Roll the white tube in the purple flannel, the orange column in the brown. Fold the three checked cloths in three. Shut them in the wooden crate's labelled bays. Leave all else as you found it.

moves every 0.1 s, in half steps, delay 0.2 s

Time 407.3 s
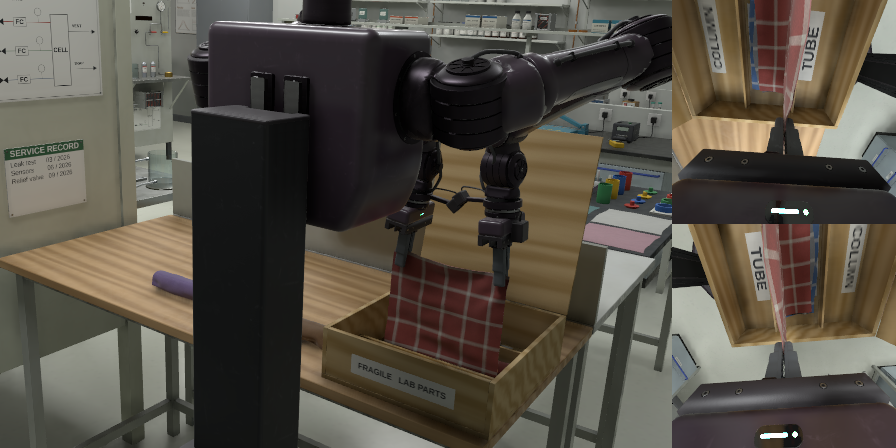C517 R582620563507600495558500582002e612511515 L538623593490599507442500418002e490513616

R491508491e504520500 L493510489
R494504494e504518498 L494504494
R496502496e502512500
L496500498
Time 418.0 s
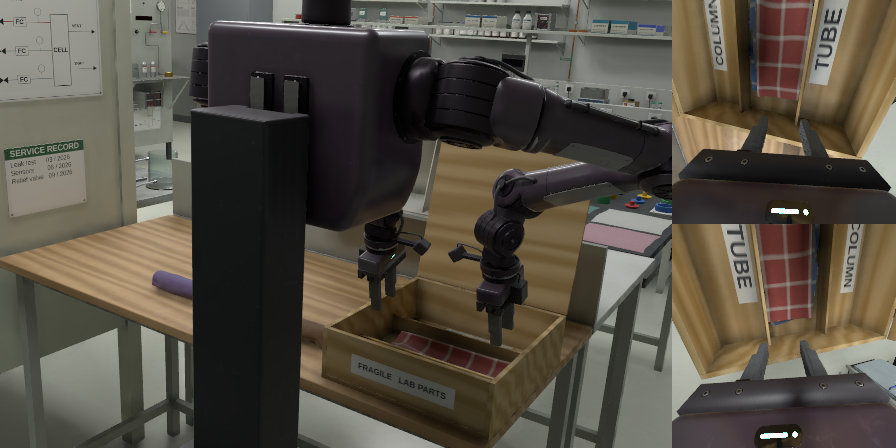C517 R585642557516597517555477580052e618545492 L531642594509597521445523420051e476542623

R513474491483500515500 L485474513479502508500
R509478493487500511500 L489480511485500507500
R504486494491500507500 L491486507490500505500
R502492496494500504500
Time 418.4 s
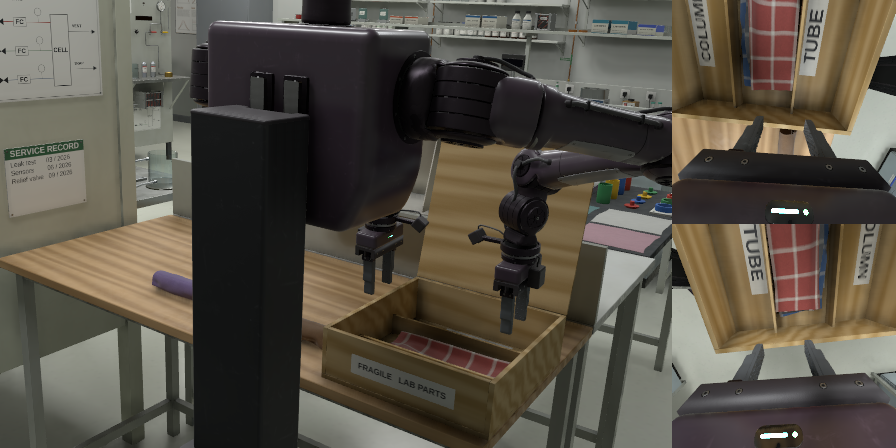C517 R588636555503600503557495582058e619541491 L528636597502600504442504418058e467537626

L496498500498500502500
R498498500500500500503 L496498498498500500503
hold
L498500500
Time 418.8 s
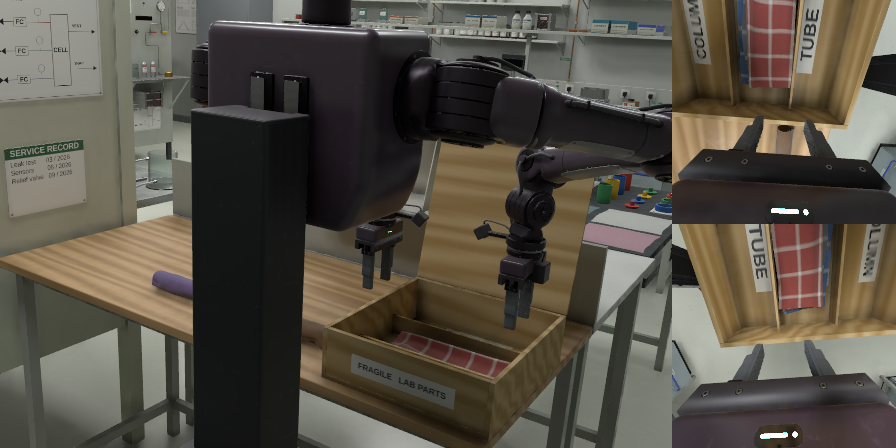C517 R589634554500600500558500582058e619540492 L527635598500600500442500418058e466536626

hold
hold
hold
B500501500
B500506500
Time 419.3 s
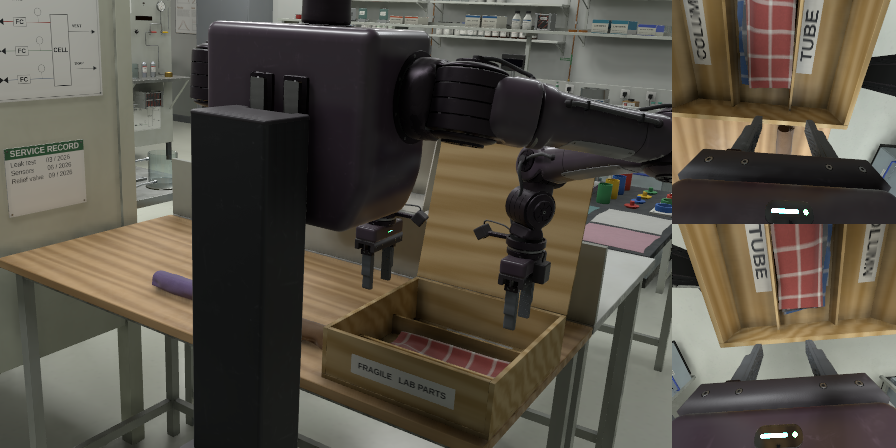C517 R589634554500600500558500582061e619540492 L527635598500600499442500418061e465536626

B500513500
B500521500
B499528500
B499535500
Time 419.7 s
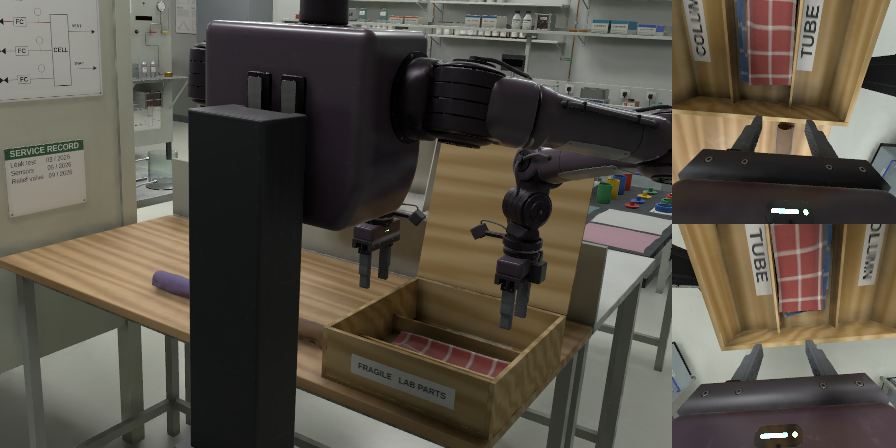C517 R587635556500600500558500582061e617540494 L525635600500600500442500418061e463536628

B499541500
B500546500
B499550500
B499554500
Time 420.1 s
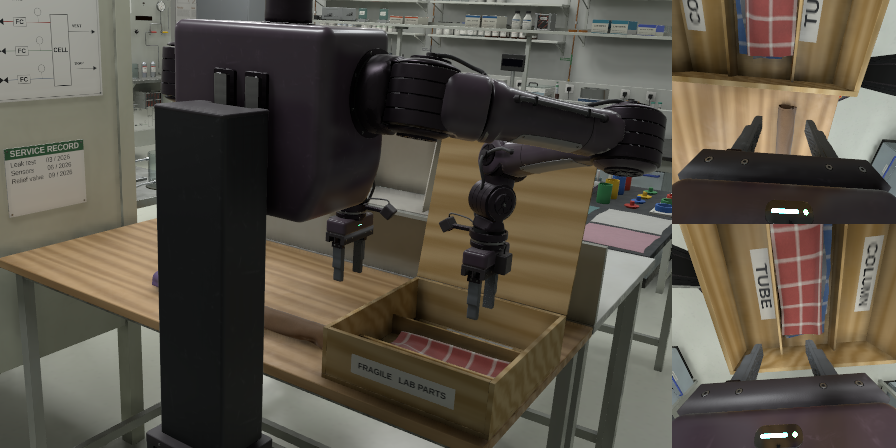C517 R572634565500600500558500582061e604540502 L510635609500600499442500418061e450536636

B499558500
B499561500
B499564500
B499565500
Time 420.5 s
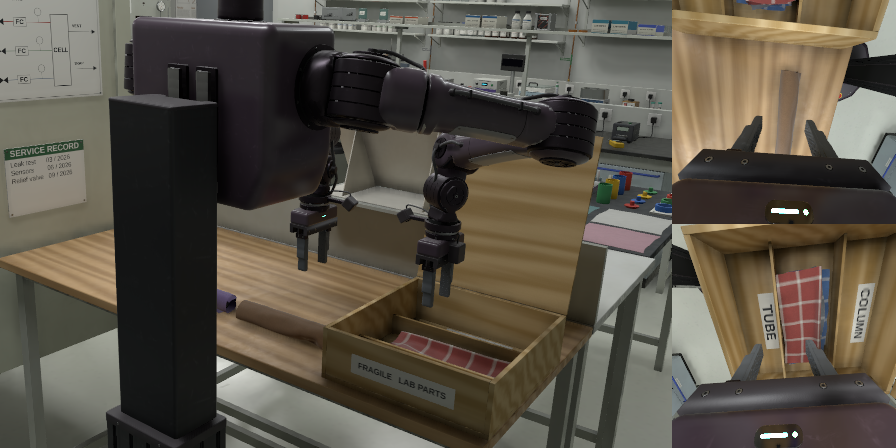C517 R552634579500600500558500582061e585540515 L491635623500600499442500418061e431536650

B499566500
B499566500
B499565500
B498562500
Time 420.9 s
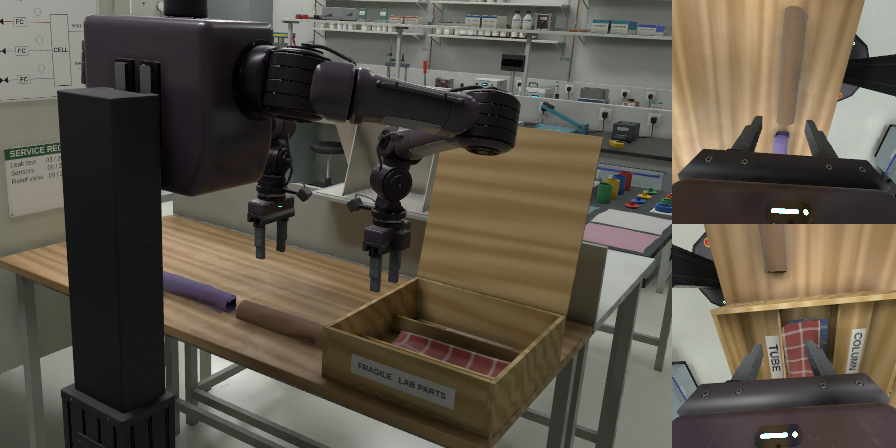C517 R528634596500600500558500582061e561540532 L466635640500600499442500418061e407536666

B499560500
B499557500
B499553500
B499549500
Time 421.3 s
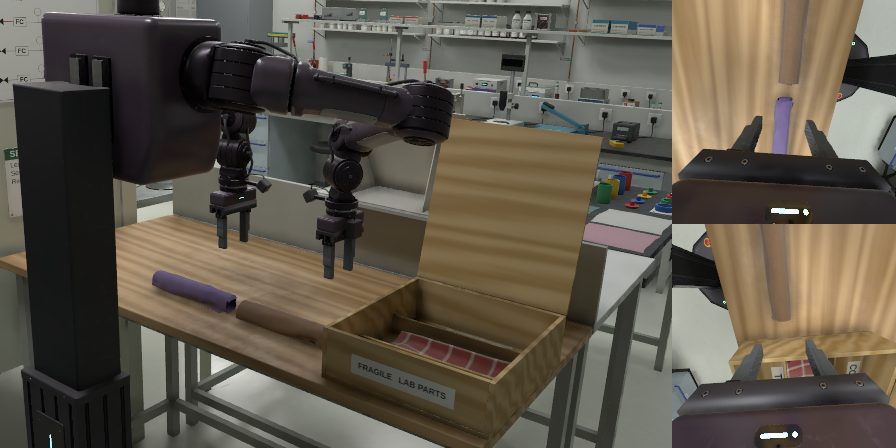C517 R505634611500600500558500582061e538540547 L443635655501600499442500418061e384536682

B500544500
B500538500
B499531500
B499525500
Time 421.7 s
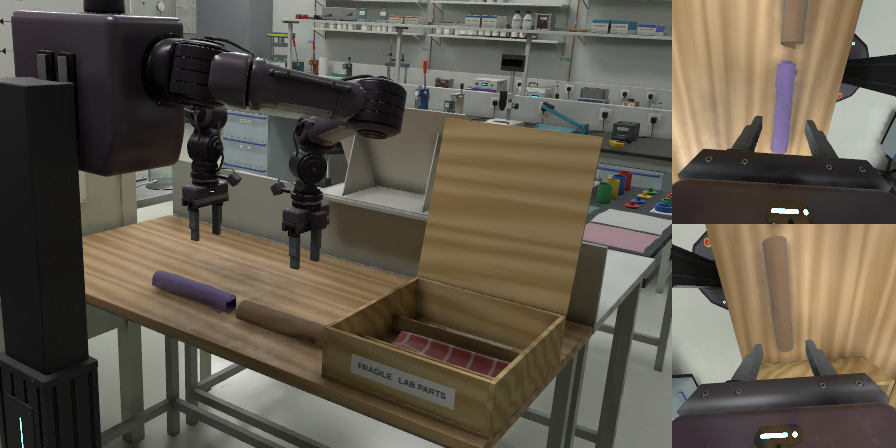C517 R487634624500600500558500582061e519540560 L426635667501600499442500418061e366536694

B500518500
B500511500
hold
hold
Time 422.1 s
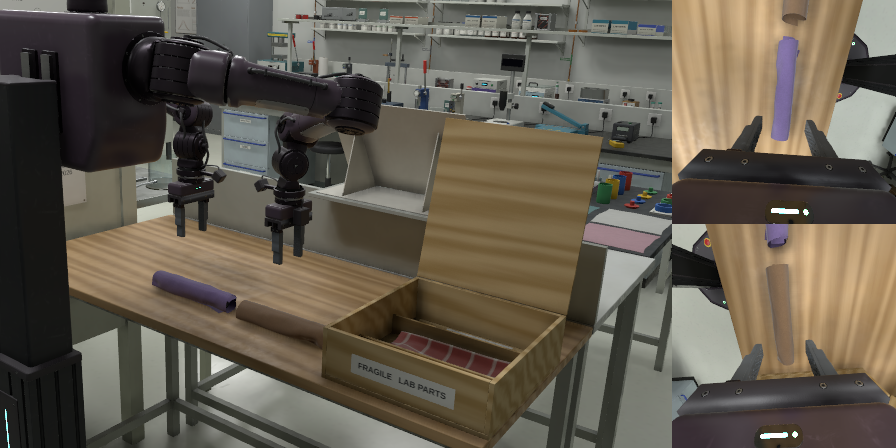C517 R479634629501600500558500582061e510540566 L417635673501600499442500418061e357536701

hold
hold
hold
hold
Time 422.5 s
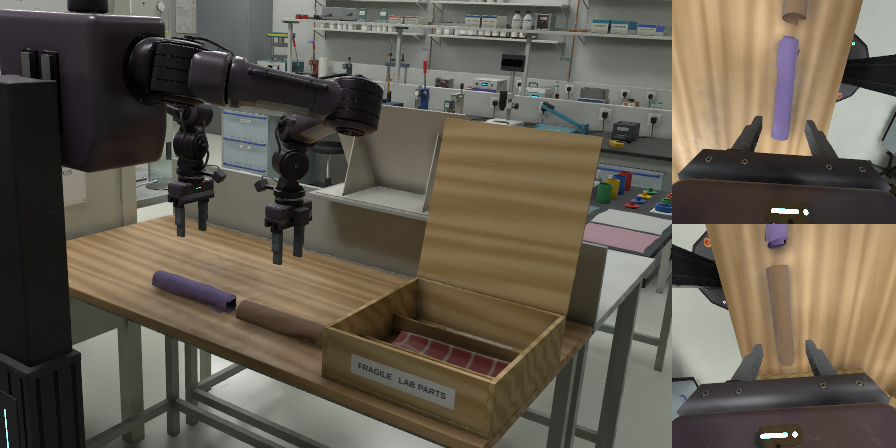C517 R480634629500600500558500582061e509540567 L418635673500600499442500418061e356536701

R496504500 L496506500
R498512498502500498500 L500512500498500502500
R498526494506500496500 L502524498496500504500
R499538492508500495500 L504536498494500504500
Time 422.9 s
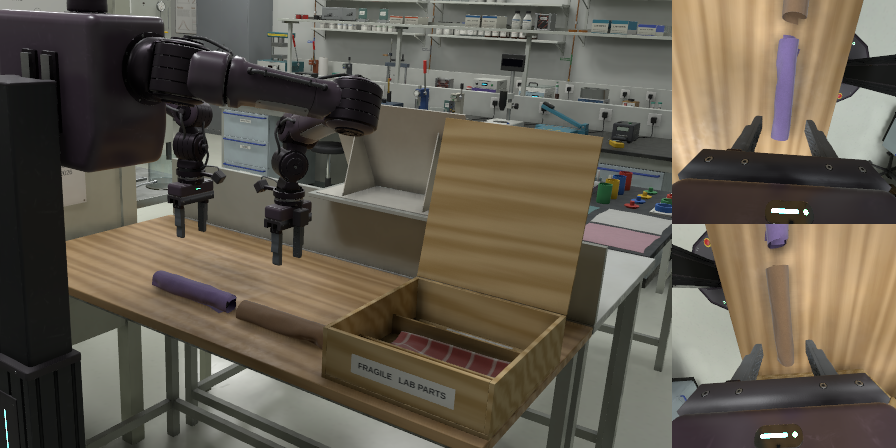C517 R479635629500600500558500582061e509540567 L417636673500600499442499418061e356537701

R499548490509500493500 L504548500494500506500
R499554490511500491503 L504554500492500505500
R499558490513500493500 L504556500492500505500
R499556490513500493500 L504556500492500505503
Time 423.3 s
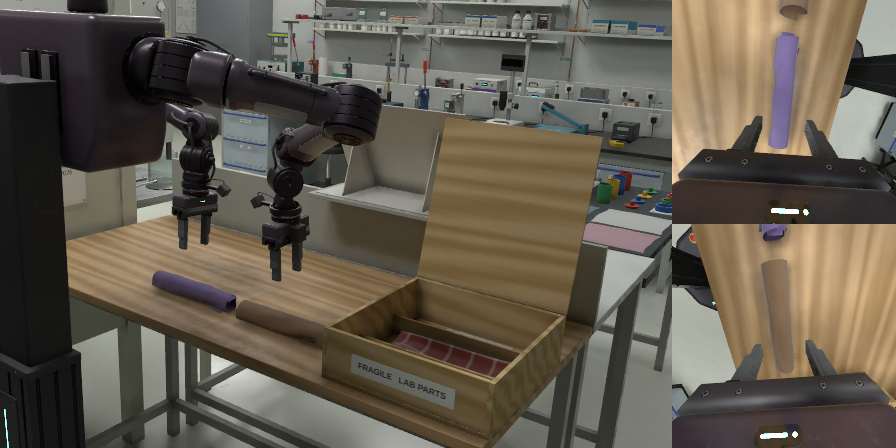C517 R479645628505600506557492582061e508544565 L419645673496600494442493419061e359541700

R499556492513500491500 L504556498492500505500
R499554492511500493500 L502554498492500505500
R498544496506500496500e496514506 L500544498
R498534502504500498500 L498534498
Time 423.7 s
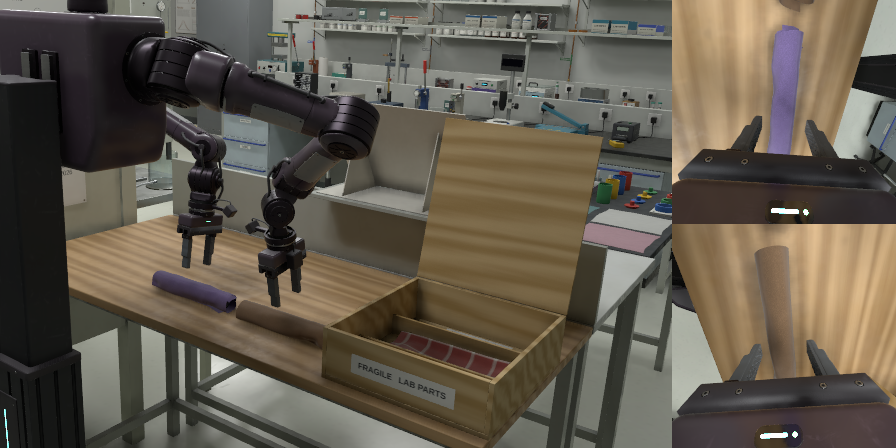C517 R479658626511598515557482580064e507549561 L420658673491599487443484419064e365549697

R500528504 L496530498500500500500
R500528502 L494530496
R502528504 L494528494e513512491
R500528504 L494526496500500500497
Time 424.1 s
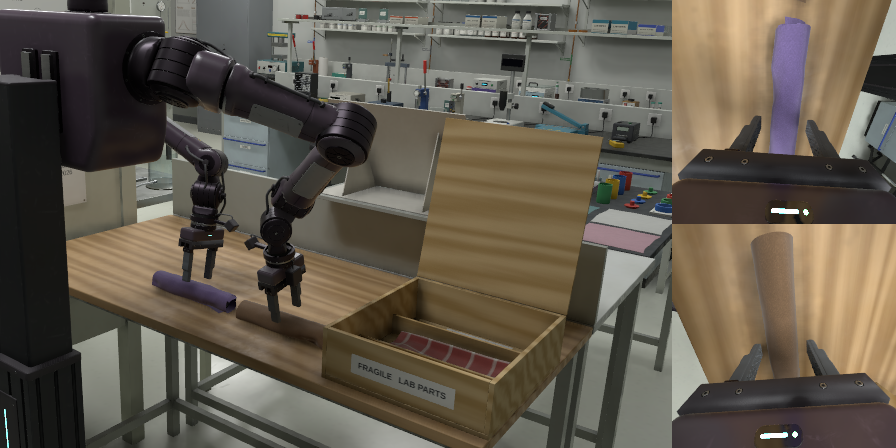C517 R480666626512598517557479580064e506552562 L420666672490598485443482420064e368554694

R500522504 L494524496
R500518504 L496520496
R500514502 L496514498
R498508500 L496508498
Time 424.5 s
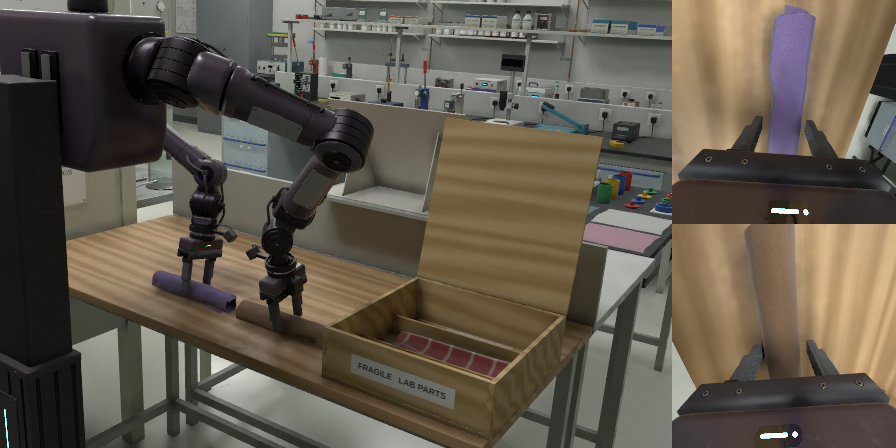C517 R481672627512598517557479580064e505555564 L420672671490598485443482420061e369557692

hold
L496500500
hold
hold
hold
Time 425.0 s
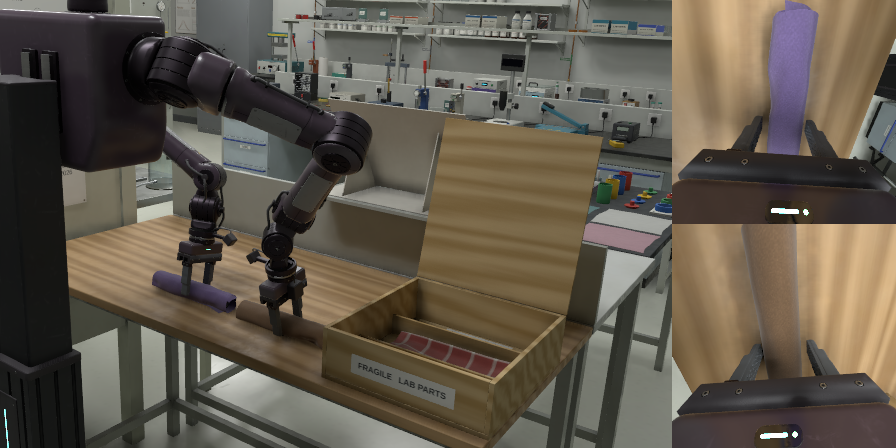C517 R481674627512598517557479580064e505557565 L420674671490598485443482420061e370558691

hold
R498498502
hold
hold
hold
R498498500500500500496 L498498500500500500496
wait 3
L498498498500500498496
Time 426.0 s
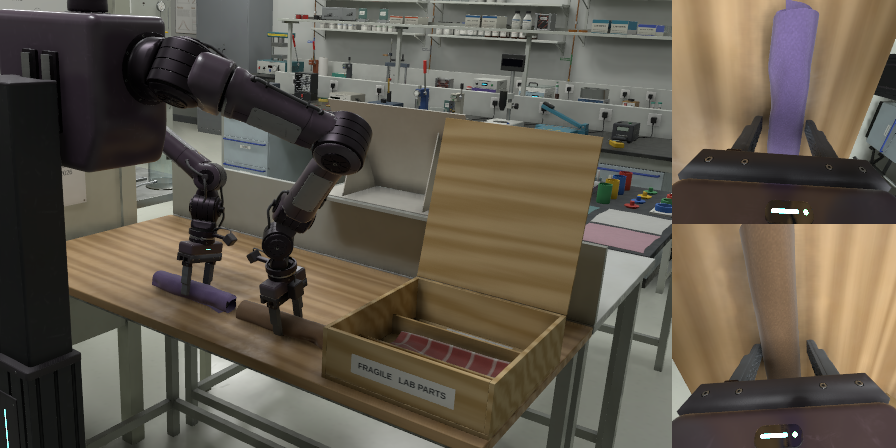C517 R481674628512598517557479580064e505557565 L420674671490598485443482420061e370558691

R496498498500500498496
L496500500500500500496
R496500500500500500496
L496498500500500500496
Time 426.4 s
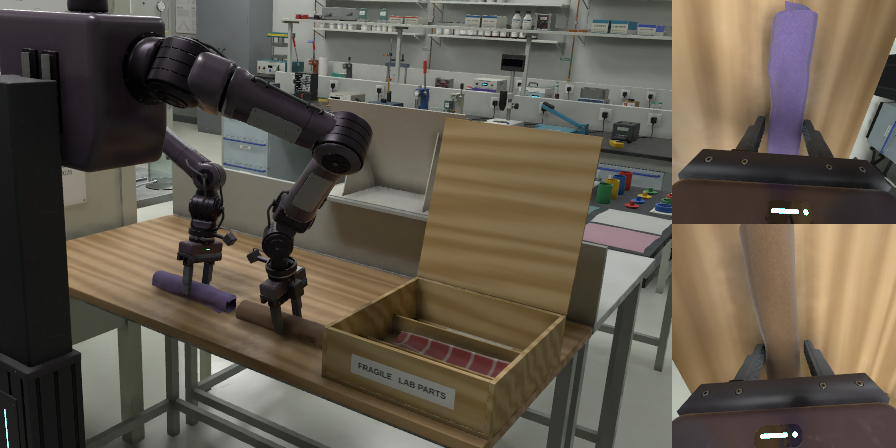C517 R481673628512598517556479580056e505557565 L420674671490598485443483420053e369558692

R498498500500500500496 L498498500
L498498500502500500496
R498498500500500500496
L498500498500500500496
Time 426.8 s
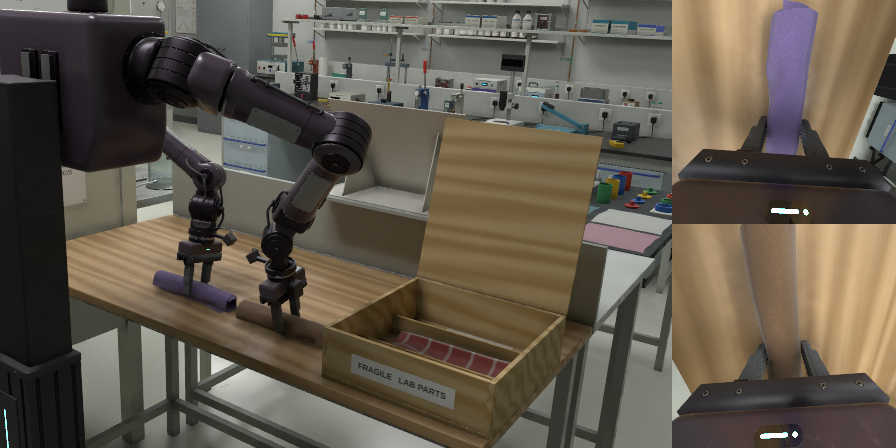C517 R481674628512598517556479580048e504557565 L420674671490598485443482420045e369558692

R498498500500500500496
hold
hold
hold
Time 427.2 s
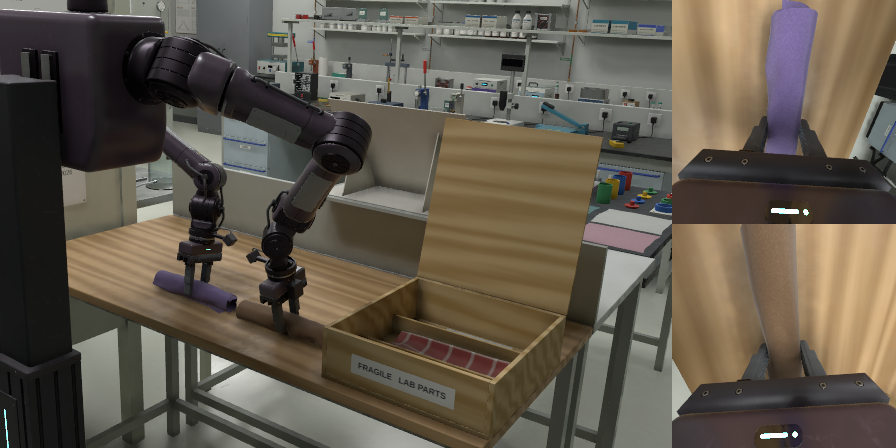C517 R481674628512598517557479580043e505557565 L420674671490598486443483420042e370558691

R498498498500500500496
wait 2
R498496500 L496496500
R498492500 L496492500
R498484502 L498486500
R498478502 L496480500
R498474500 L496474502
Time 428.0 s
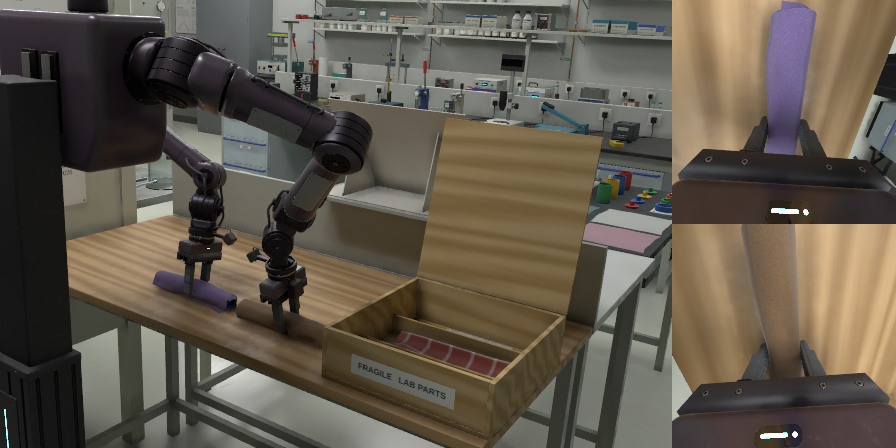C517 R481673628512598517557480580043e505557565 L419673671490598486443483420041e369558692

R496470502 L496470502
R496472502 L496470502
R496476502 L496474500
R498484502 L496482500
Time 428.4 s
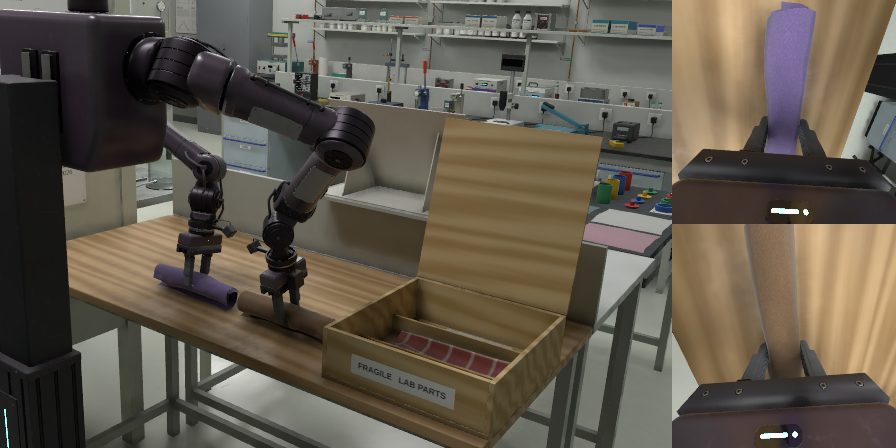C517 R481667628512598517557479580043e505554564 L419668672490598486443483420041e368555693

R496490500 L496488500
R496494500
hold
hold
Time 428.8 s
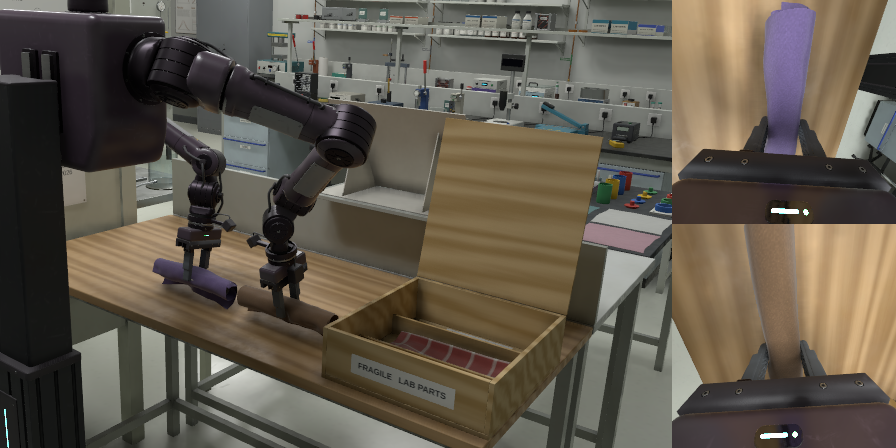C517 R481665629512598517557480580043e506553563 L419665672490598486443483420041e367553695

hold
hold
hold
hold
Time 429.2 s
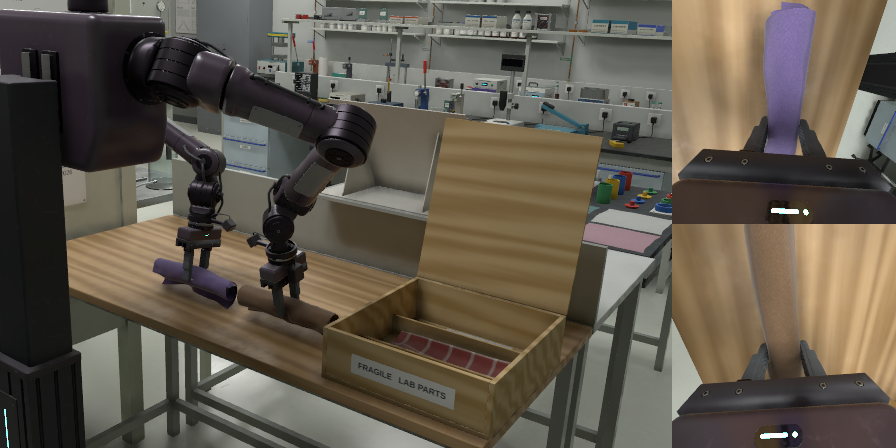C517 R481665629512598517557479580043e506553563 L419665672490598486443483420041e367553695

hold
R498492502 L496492500500500500496
R498486506 L494486502
R499478516e501494518 L492478505
R498470524e504486524 L487470507
R500460530500500498500e502488524 L483460509
R499456534 L481456511
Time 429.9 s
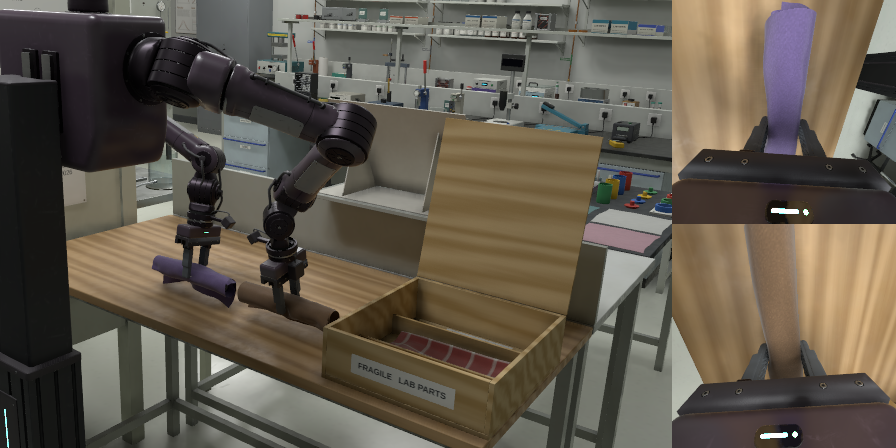C517 R481662631512598517557480580043e506552564 L418662672490598486443483420041e365552696

R497458538 L479458510
R497460542 L479460512e477472512
R497466544 L477466514e479474510
R494470548 L479470514e479480508
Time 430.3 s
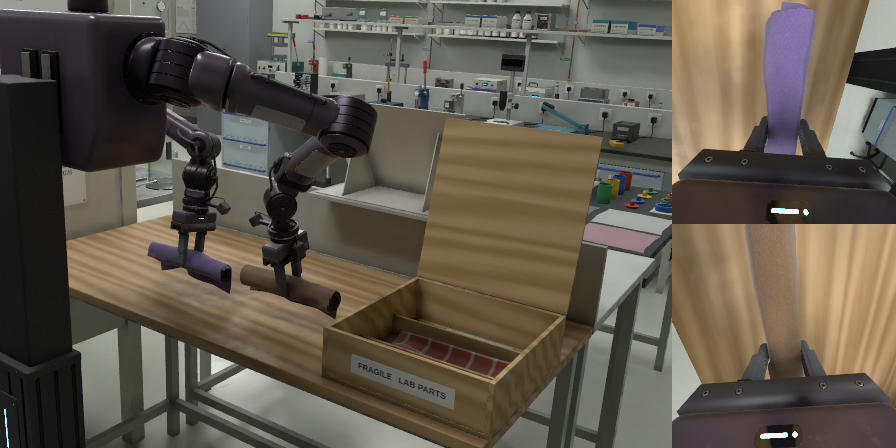C517 R481654638512598517556479580043e507550569 L415654675490598486443483420041e360547699

R492474550 L477474514e479484506
R492474550 L477476514e475484506
R492474550 L477474516e475482506
R492474550 L475474516e473482506
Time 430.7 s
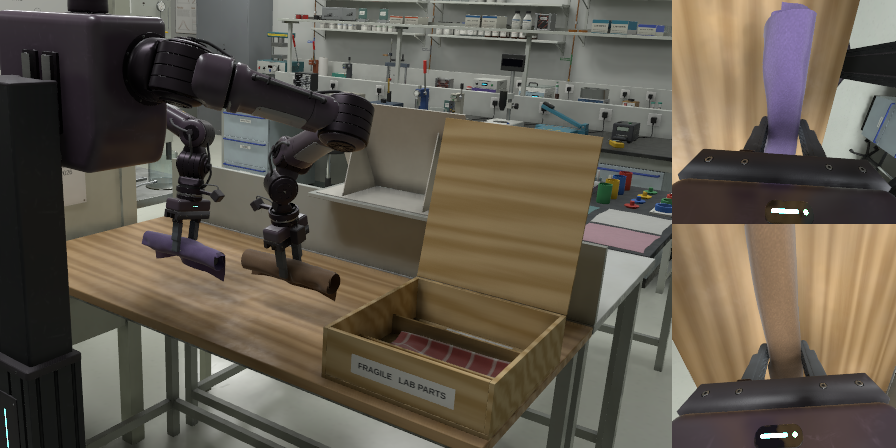C517 R481648649512598517557479580043e506549578 L410648678490598486443483420041e354542701

R492474550 L475474514e476484504
R492476548 L477476514e480488502
R492474550 L477476514e478484502
R492474548 L477476516e478484502
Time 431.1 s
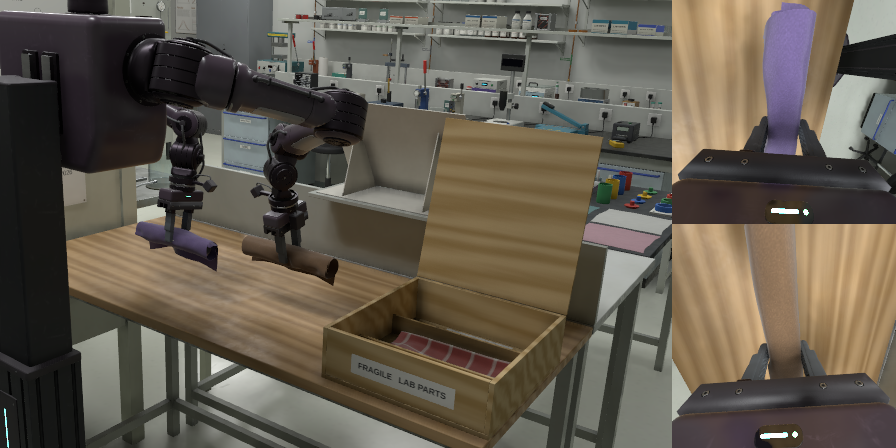C517 R479643660512598517556479580043e503548587 L405643682490598486443483420041e348538702

R492474550 L477474516e480482502
R492476550 L477474514
R492474548 L477474514
R493474546 L477474512
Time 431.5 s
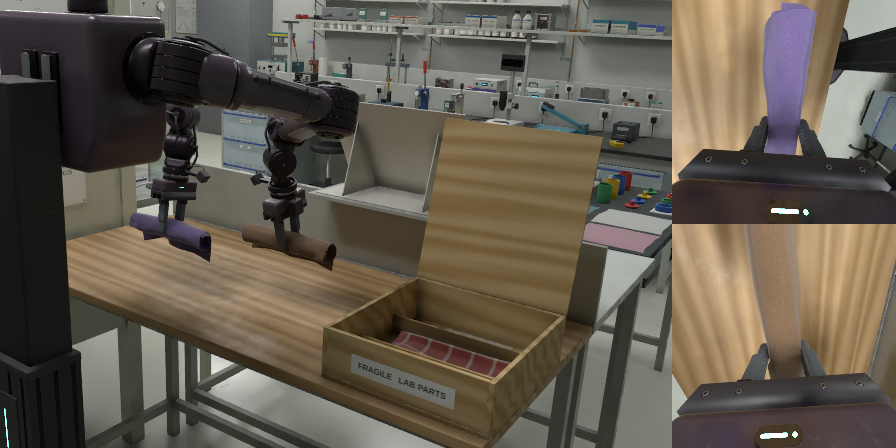C517 R478638672512598517556479580043e500547596 L400638686490598486443482420041e342535703

R495478542 L479478512
R495482534 L483480511
R496486524e482490525 L490486505
R499490514e487490519 L494490502
